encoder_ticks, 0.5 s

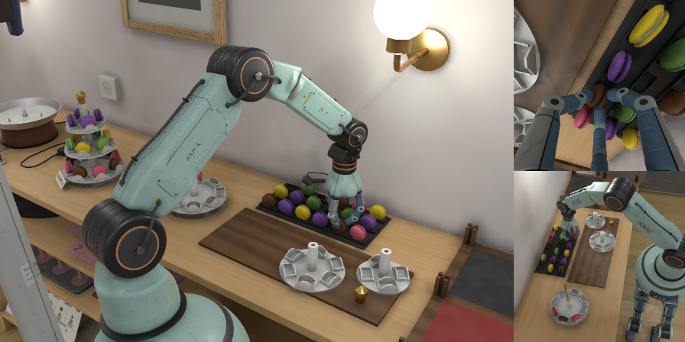R joints 105 48 86 11 50 -24, -178 -560 894, 0 0 -100, 4 -100 0, 24, tips 0 -19 147, 18 11 147, -17 10 147. Torso joints 263. Base. Camera -681 469 1656, 53 -70 -48, -80 -59 -1
3245,2589,3022,2170,2612,1769,24,0,-19,147,18,11,147,-17,10,147,263,0,0,2048

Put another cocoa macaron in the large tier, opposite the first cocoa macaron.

3245,2547,3038,2166,2638,1725,8,0,-14,145,11,6,144,-13,8,145,263,0,0,2048
